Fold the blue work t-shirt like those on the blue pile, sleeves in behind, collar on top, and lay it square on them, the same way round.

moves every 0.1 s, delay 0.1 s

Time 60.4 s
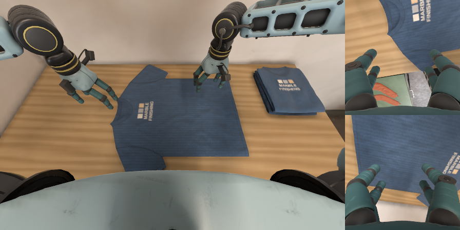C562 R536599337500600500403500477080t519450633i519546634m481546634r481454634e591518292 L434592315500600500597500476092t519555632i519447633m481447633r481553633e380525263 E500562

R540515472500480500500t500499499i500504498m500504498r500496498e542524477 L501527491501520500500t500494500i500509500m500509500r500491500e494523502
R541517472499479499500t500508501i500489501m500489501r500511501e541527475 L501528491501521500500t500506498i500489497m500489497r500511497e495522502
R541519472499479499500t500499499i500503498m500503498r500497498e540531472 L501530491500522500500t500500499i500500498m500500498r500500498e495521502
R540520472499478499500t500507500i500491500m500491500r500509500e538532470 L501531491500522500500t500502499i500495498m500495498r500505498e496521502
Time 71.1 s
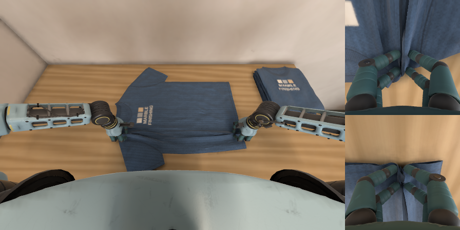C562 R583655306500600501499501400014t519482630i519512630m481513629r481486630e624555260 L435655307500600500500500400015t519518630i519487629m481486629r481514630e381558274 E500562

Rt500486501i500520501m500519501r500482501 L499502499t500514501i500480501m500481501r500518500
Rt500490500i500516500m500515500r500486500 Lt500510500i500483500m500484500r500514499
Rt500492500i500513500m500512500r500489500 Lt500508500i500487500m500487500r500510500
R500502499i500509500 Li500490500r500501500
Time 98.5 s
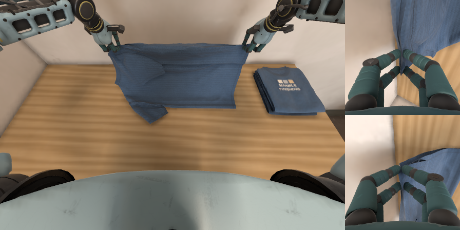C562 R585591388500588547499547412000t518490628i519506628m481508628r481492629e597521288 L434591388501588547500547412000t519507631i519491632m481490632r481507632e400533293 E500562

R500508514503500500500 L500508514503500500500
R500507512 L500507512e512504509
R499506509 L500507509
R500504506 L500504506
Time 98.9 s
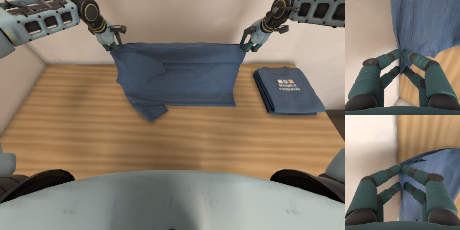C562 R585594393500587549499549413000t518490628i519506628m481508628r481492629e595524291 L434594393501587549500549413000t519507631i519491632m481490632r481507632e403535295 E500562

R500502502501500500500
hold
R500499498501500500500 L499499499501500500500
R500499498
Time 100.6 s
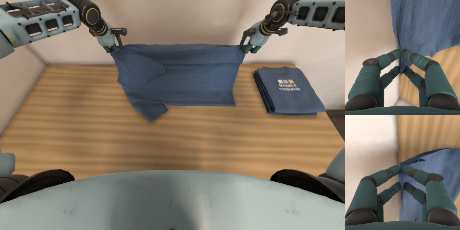C562 R585595391500586550499550414000t518490628i519506628m481508628r481492629e596524291 L434595392500586550500550414000t519507631i519491632m481490632r481507632e402535295 E500562

R499503476 L500503476
R500505475 L499505475
R499506474499500500500 L500507474499500500500
R499508472e511495487 L500508472499500500500
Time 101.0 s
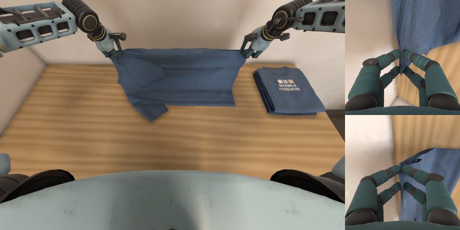C562 R585596384500587550499550413000t518490628i519506628m481508628r481492629e599520287 L434596385500587550500550413000t519507631i519491632m481490632r481507632e398534291 E500562

R500509472499500500500 L500508472e488497488
R500511471 L500511472499500500500
R500514472499500500500 L500514472
R499518472e510501490 L500518472499500500500
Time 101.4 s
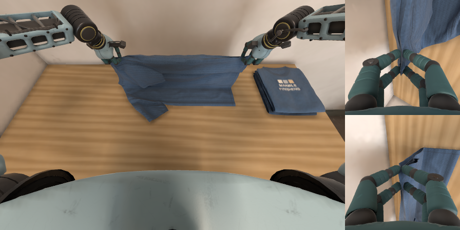C562 R585599376501587549499549413000t518490628i519506628m481508628r481492629e602518282 L434599377500587549500549413000t519507631i519491632m481490632r481507632e393534288 E500562

R499521472498500500500e512505491 L500521472
R499523472 L500524472498500500500
R500525472 L500525471
R500525471 L500525471
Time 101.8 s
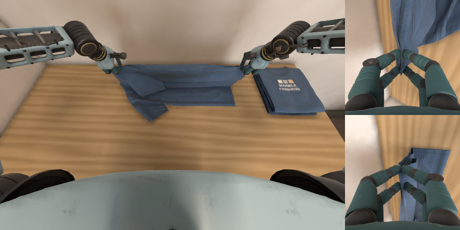C562 R585606368501588548499548412000t518490628i519506628m481508628r481492629e605518279 L434606369500588548500548412000t519507631i519491632m481490632r481507632e390535284 E500562

R499525471499500500500 L499525471499500500500e488516489
R499524470 L499524471e488516488
R499524470498500500500 L499524470498500500500e489516489
R500524470 L500523471
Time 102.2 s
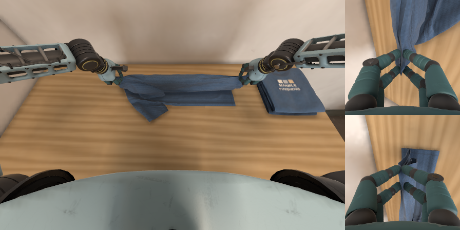C562 R585613360501588548500548412000t518490628i519506628m481508628r481492629e607518277 L434613361500588547500547412000t519507631i519491632m481490632r481507632e386539281 E500562

R500524471498500500500 L500523471498500500500
R500524472498500501500 L500524472498500500500
R500523472 L500523472498500499500
R499523472498500500500 L500523472e493516490
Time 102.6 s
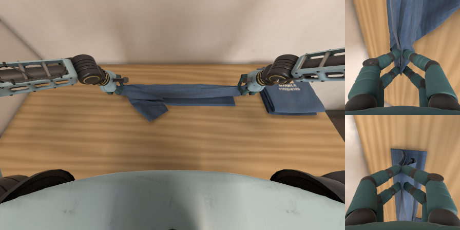C562 R585621352500589546499546411000t518490628i519506628m481508628r481492629e609520276 L434621352500589546499546411000t519507631i519491632m481490632r481507632e383543278 E500562

R499522473 L500522473498500500500
R500521474 L499521474
R499520475499500500500 L500520475
R500519476 L500519476499500500500
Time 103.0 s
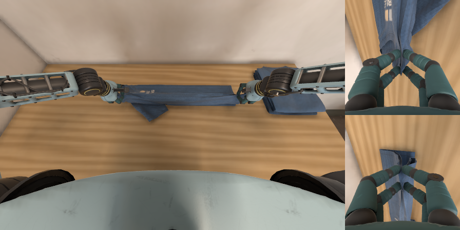C562 R585627344501590545499545410000t518490628i519506628m481508628r481492629e612523273 L433627345500590544500544410000t519507631i519491632m481490632r481507632e381546275 E500562

R500519477499500500500 L500519477
R500518478 L500518478
R500517480499500500500e507512496 L500517480499500500500
R500515481 L500515481e498510494
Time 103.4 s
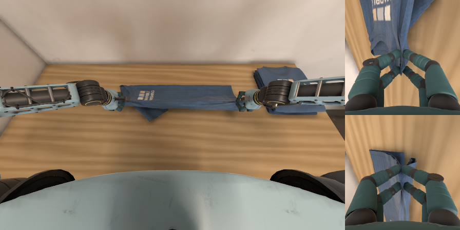C562 R585633338501590544500544410000t518490628i519506628m481508628r481492629e616528270 L433633338500590543500543410000t519507631i519491632m481490632r481507632e379549272 E500562

R500514483 L500514483
R500512484 L499513484
R500511486 L500511486
R500508489 L500507490
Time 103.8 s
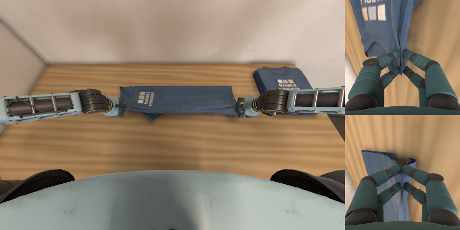C562 R585638333501590543499543410000t518490628i519506628m481508628r481492629e618532269 L433638333500590543500543410000t519507631i519491632m481490632r481507632e379552270 E500562

hold
hold
hold
hold
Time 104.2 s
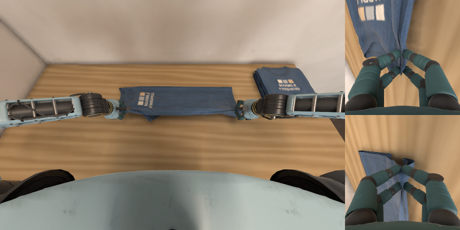C562 R584640331501590543499543410000t518490628i519506628m481508628r481492629e619534267 L434639331500590543500543410000t519507631i519491632m481490632r481507632e378553270 E500562

hold
hold
hold
hold
hold
hold
hold
R500499499
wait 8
R500496500 L500497500
R500492502499500500500 L500493501500500499500
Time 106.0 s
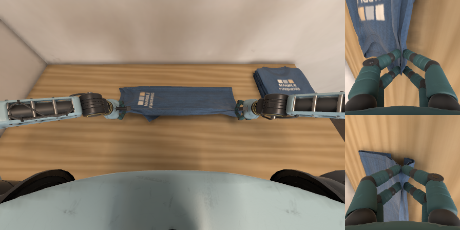C562 R584640331501590543499543410000t518490628i519506628m481508628r481492629e619534267 L433639331500590543500543410000t519507631i519491632m481490632r481507632e378553270 E500562

R500487504 L500488504
R500483506 L499484505
R500479507499500500500e492479504 L499480507499500500500
R500476509e490476504 L499477508
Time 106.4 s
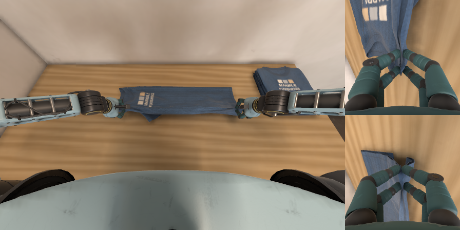C562 R585637332500591542500542409000t518490628i519506628m481508628r481492629e618532268 L433637333500590543500543410000t519507631i519491632m481490632r481507632e378552269 E500562

R500473510499500500500 L500473510
R500471512 L500471512499500500500
R500469513499500500500 L500469513
R500467514499500500500 L500468514499500500500
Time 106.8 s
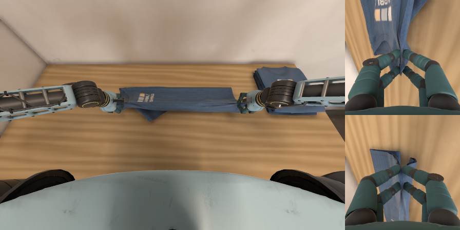C562 R584629335500591541500541409000t518490628i519506628m481508628r481492629e616524268 L433629336500591542500542409000t519507631i519491632m481490632r481507632e378550269 E500562

R500466514e484472502 L500467514499500500500
R500466515499500500500 L499467515499500500500
R500467514 L500468514
R500469514499500500500 L500469514499500500500
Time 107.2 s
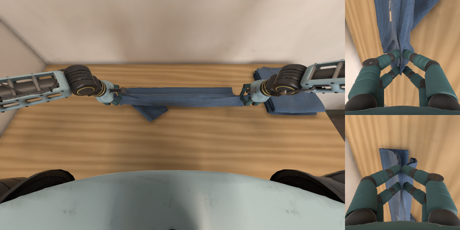C562 R585620339500592540500540408000t518490628i519506628m481508628r481492629e611516269 L433620340500591541500541409000t519507631i519491632m481490632r481507632e378547269 E500562

R500471514 L500471513
R500473513 L500472513
R500476512 L499475512
R500478510 L499478511
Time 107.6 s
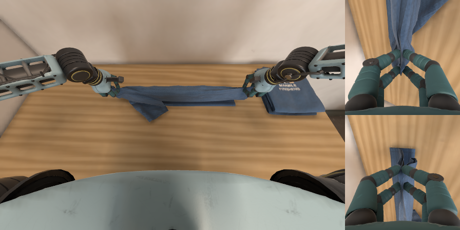C562 R585611344500592539500539408000t518490628i519506628m481508628r481492629e610513267 L433611344501592539500539408000t519507631i519491632m481490632r481507632e379545271 E500562

R500482508499500500500 L500482508
R500485506 L500486506
R500490504 L500490504500500500500
hold
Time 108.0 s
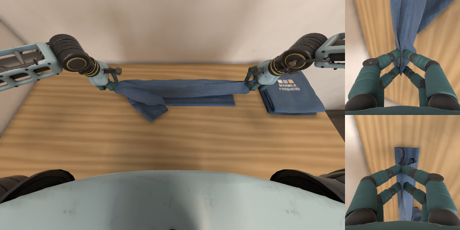C562 R585605347500592539500539408000t518490628i519506628m481508628r481492629e610512267 L433605348500592539500539408000t519507631i519491632m481490632r481507632e380543272 E500562

hold
hold
hold
hold
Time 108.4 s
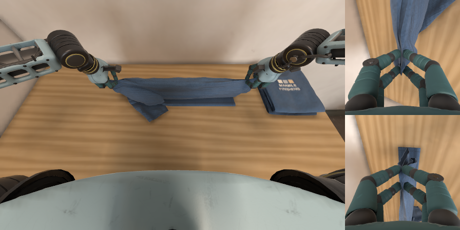C562 R585604348500592538500538408000t518490628i519506628m481508628r481492629e610512267 L433604348501592539500539408000t519507631i519491632m481490632r481507632e380543272 E500562

hold
hold
hold
hold
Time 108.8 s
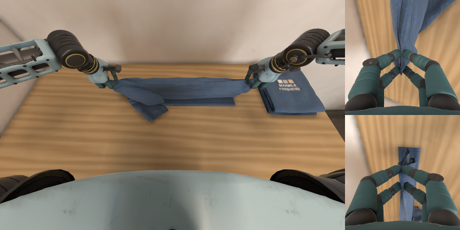C562 R585604348500592538500538408000t518490628i519506628m481508628r481492629e610512267 L433604348501592539500539408000t519507631i519491632m481490632r481507632e380543272 E500562

hold
hold
hold
hold
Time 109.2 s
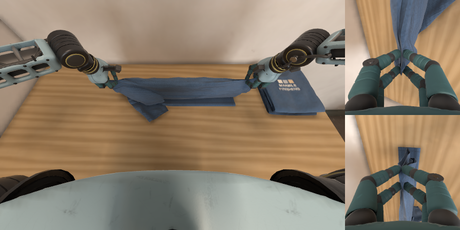C562 R585604348500592538500538408000t518490628i519506628m481508628r481492629e610512267 L433604348501592539500539408000t519507631i519491632m481490632r481507632e380543272 E500562

hold
hold
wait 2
R500503496501500500500 L500503497
R500508494 L500507495499501501500e502498503
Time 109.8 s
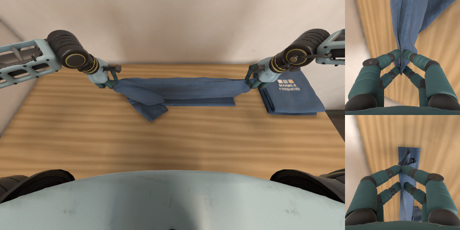C562 R585604348500592538500538408000t518490628i519506628m481508628r481492629e610512267 L433604348501592539500539408000t519507631i519491632m481490632r481507632e380543272 E500562

R500513491 L500512493
R500515490 L500514491
R500518489 L500517490500500500500
R500520488 L500519488
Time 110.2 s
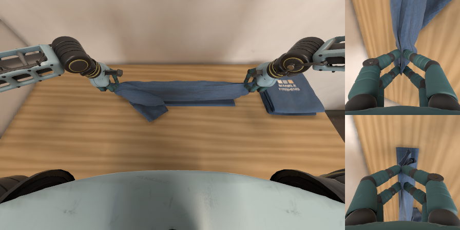C562 R585608346500592539500539408000t518490628i519506628m481508628r481492629e609512267 L433608347500592538499538408000t519507631i519491632m481490632r481507632e380543272 E500562

R500521487 L499522486
R500522485 L499523485
R500524484 L500524484
R500525484 L500525483
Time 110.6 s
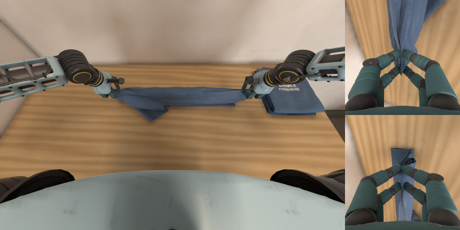C562 R585615342500592539500539408000t518490628i519506628m481508628r481492629e609513268 L433615343500592539499539408000t519507631i519491632m481490632r481507632e379545271 E500562

R500526483 L500525483
R500526482 L500526482
R500526482 L500526482
R500526481e510519499 L500526481
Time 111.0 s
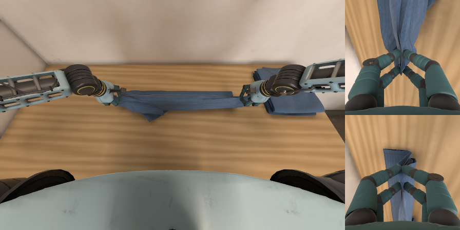C562 R585623338500592539500539408000t518490628i519506628m481508628r481492629e611516270 L433622338500592539499539408000t519507631i519491632m481490632r481507632e378548269 E500562

R500526480e511522498 L500525480e499506497
R501525480e512523496 L500524480
R501523480e513522494 L500523480
R501522480e513522493 L500522480
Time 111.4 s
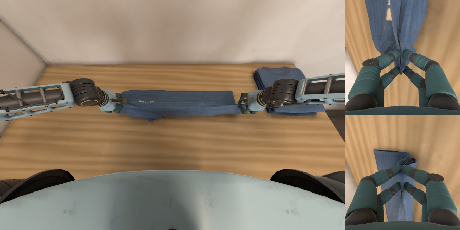C562 R585630332500592539500539408000t518490628i519506628m481508628r481492629e614522269 L433630333500592539499539408000t519507631i519491632m481490632r481507632e377550268 E500562

R500520481e512521492 L499521481
R500519482e511520492 L500519481
R500517483e509518493 L500517482
R500515483e508516492 L500515483
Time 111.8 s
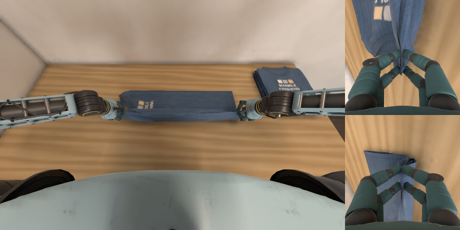C562 R585637327500592539500539408000t518490628i519506628m481508628r481492629e618528267 L433636327500592539499539408000t519507631i519491632m481490632r481507632e377551267 E500562

R500513485e507513493 L500513485
R500511486e506512493 L499511487
R500507490e504508495 L500507490
R500504494e502504498
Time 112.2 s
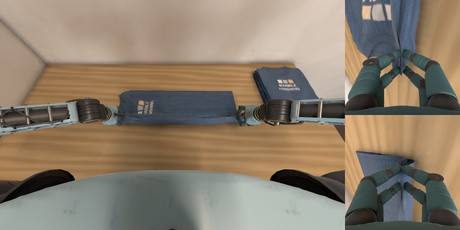C562 R585641323500592539500539408000t518490628i519506628m481508628r481492629e620533264 L433640323500592539499539408000t519507631i519491632m481490632r481507632e376553266 E500562

Re501502499
hold
L499500499
hold
hold
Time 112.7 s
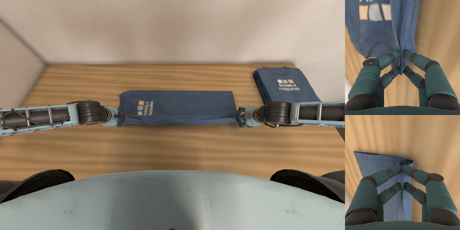C562 R585641322500592539500539408000t518490628i519506628m481508628r481492629e621534263 L433641322500592539499539408000t519507631i519491632m481490632r481507632e376553265 E500562

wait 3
R500501497 L500501497
R500503495 L500503495
R500506492 L500506491
R500508490 L500508488e499507495
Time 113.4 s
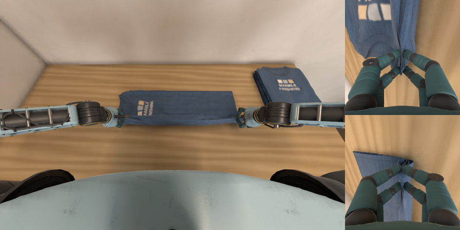C562 R585642321500592539500539408000t518490628i519506628m481508628r481492629e621535263 L433642322500592539499539408000t519507631i519491632m481490632r481507632e376553265 E500562

R500510487501500501500 L500510486
R500512486e505512492 L500512484
R500513485 L500513483
R500514485 L500514483
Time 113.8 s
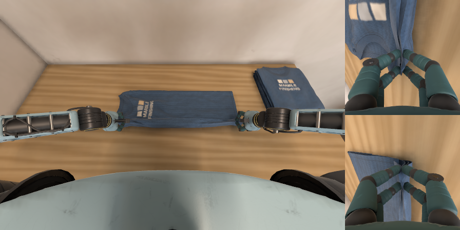C562 R585645318500592540499540408000t518490628i519506628m481508628r481492629e623538261 L433645318500592539499539408000t519507631i519491632m481490632r481507632e376555264 E500562

R500513485 L500514483
R500513485 L500514484
R500511487 L500512486
R500511488 L500511488
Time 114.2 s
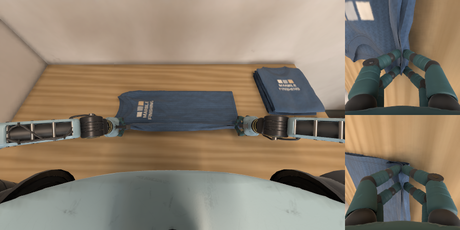C562 R585649314499592540499540408000t518490628i519506628m481508628r481492629e624542258 L433649313500592539499539408000t519507631i519491632m481490632r481507632e376557263 E500562

R500509491 L500509490500499499500e500507496
R500507492 L500507492e499506495
hold
L499502497
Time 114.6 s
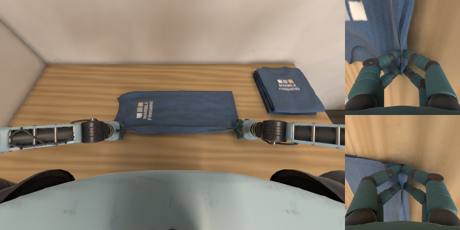C562 R585652311500592540499540408000t518490628i519506628m481508628r481492629e625545256 L433652310500592539500539408000t519507631i519491632m481490632r481507632e376559262 E500562

hold
hold
R500500499
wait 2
R500499498500500499500t500524485i500466473m500465473r500536472 L500499498501500501500t499469479i500544462m500545462r500457461
R500498497499500499500t500523487i500468476m500467476r500534475 L500499497t499477486i500536474m500537474r500465473
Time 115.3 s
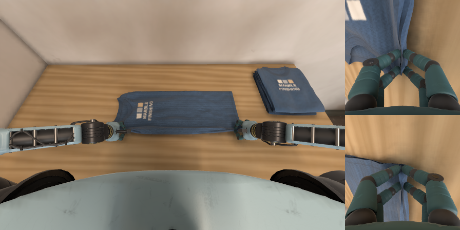C562 R585653311499592540499540408000t518490628i519506628m481508628r481492629e625546256 L433652310501592539500539408000t519507631i519491632m481490632r481507632e376559261 E500562

R500498496t500517491i500476484m500474484r500527483 L500498496t500494496i500514492m500515491r500488491
R500498496t500503499i500495498m500493497r500507497 L500498495t500505500i500498499m500499498r500504498
R500498495t500493502i500510503m500508502r500492502 L499498495t500512500i500491499m500492499r500512499
R499497495t500489503i500515504m500513503r500487503 L500498495t499509501i500493500m500494500r500509500
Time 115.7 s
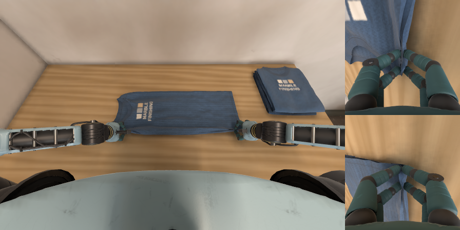C562 R585652310500592539500539408001t518490629i519507628m481508628r481492629e625545256 L433652309500592539500539408001t519508630i519491631m481490631r481508631e375559261 E500562

R500497495t500487503i500518503m500516503r500485503 L500498495t499513500i500488500m500488500r500514500
R500497495t500492501i500511501m500511502r500489501e501503492 L500498495t500506500i500493500m500493500r500507500
R500497495t500495500i500507500m500507500r500493500 L500497495t500506500i500492500m500492500r500507500
R500497495t500496500i500504500m500505500r500495500 L500497495t500505500i500494500m500494500r500506500
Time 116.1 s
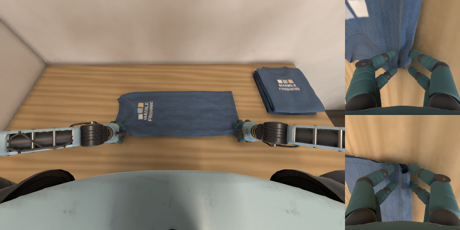C562 R585652309500592539500539408028t518478632i519522631m481521631r481479631e625546254 L433652308500592539500539408025t518522631i519480631m481480631r481521631e375559260 E500562

R500497495497500500500t500496500i500504500m500504500r500496500 L500497495498500500500t500505500i500494500m500494500
R500497495495500500500t500495500i500505500m500505500r500495500e499493504 L499497496495500500500t500505500i500494500m500494500r500506500
R500497496492500500500t500496500i500505500m500505500r500495500e497490511 L499497496492500500500t500504500i500495500m500495500r500505500
R500496496491500500500t500495500i500505500m500505500r500495500e496487513 L500497496491500500500t500505500i500494500m500494500r500506500
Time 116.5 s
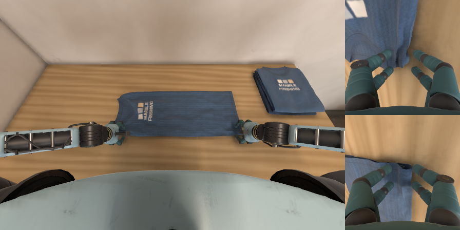C562 R585651308500593537500537407037t518473631i519526631m481526631r481474631e625545254 L433651307500593538500538407037t518527631i519474631m481473631r481526631e375559259 E500562

R499496495491500500500t500495500i500505500m500505500r500495500e494483518 L500496495491500500500t500505500i500495500m500495500r500505500
R499495493491500500500t500495500i500505500m500505500r500495500e493481518 L500495493491500500500t500506500i500494500m500494500r500506500
R499493491491500500500t500495500i500506500m500506500r500494500 L500493491491500500500t500505500i500495500m500495500r500505500
R500491490490500500500t500495500i500506500m500506500r500494500 L500491490491500500500t500505500i500494500m500494500r500506500
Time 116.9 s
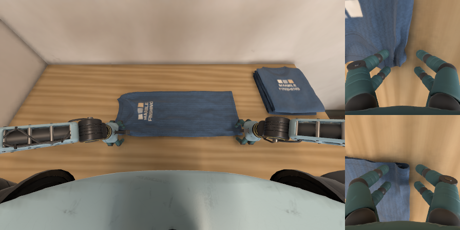C562 R584650306500596528500528404048t518467631i519532631m481532631r481468631e624541258 L433650305500596529500529404049t518533631i519468631m481468631r481532631e375558260 E500562

R500487490490500500500t500495500i500506500m500506500r500494500 L500487489490501500500t500505500i500495500m500495500r500505500
R500483490491500500500t500495500i500506500m500505500r500495500 L501484489490500500500t500505500i500494500m500494500r500506500
R497478491491500500500t500495500i500506500m500505500r500494500 L503479491490500500500t500505500i500495500m500495500r500505500
R494474493491500500500t500495500i500505500m500505500r500495500e482463515 L505475493491500500500t500504500i500495500m500495500r500505500
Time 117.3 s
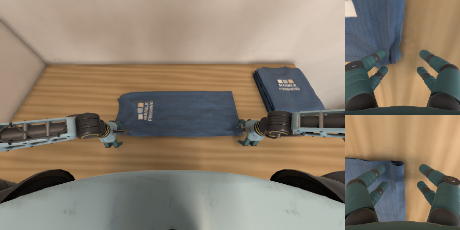C562 R584647303500598519500519402060t518462631i519538631m481538631r481462631e621533262 L433647302500598520499520402060t518539631i519462631m481462631r481538631e374556259 E500562

R491471496490500500500 L506471497491500500500
R490469500490500500500 L508469500491500500500
R490469503490500500500 L508469503490500500500
R490471505491500500500 L509471504491500500500
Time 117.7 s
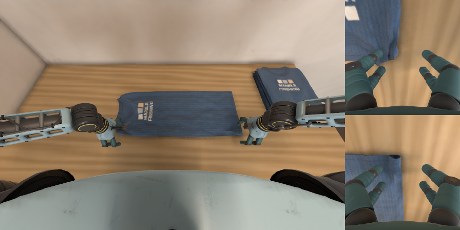C562 R582639302500600509500509400069t518457631i519542631m481542631r481458631e616522267 L435639301500599510500510401068t518542631i519458631m481458631r481542631e374554259 E500562

R489477504493500500500 L508477504493500500500
R490483503495500500500 L508483503495500500500
R492490501 L506490502
hold
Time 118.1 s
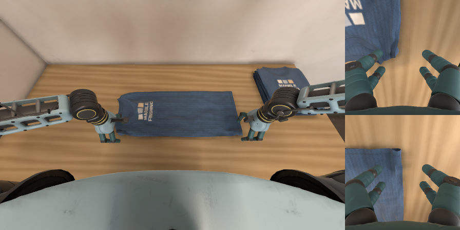C562 R579631303501600501500501400070t518457631i519543631m481543631r481457631e612516268 L437631302500600502500502400069t518542631i519457631m481457631r481543631e375553263 E500562

hold
hold
hold
hold
B508500500
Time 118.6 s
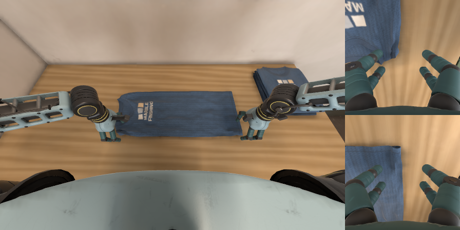C562 R578630303500600500500500400070t518457631i519543631m481543631r481457631e612516268 L438630302500600500500500400069t518542631i519457631m481457631r481543631e376553264 E500562

B521500500
B534500500
B540500500
B537500500
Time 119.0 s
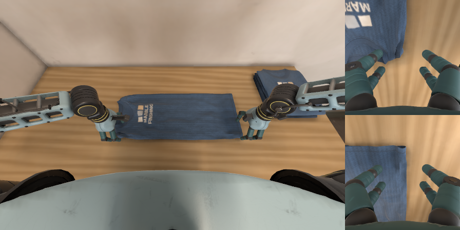C561 R578630304500600501500501400070t518457631i519543631m481543631r481457631e612516271 L438630303500600501500501400069t518542631i519457631m481457631r481543631e376553267 E500562

B526500500
hold
hold
R500497493
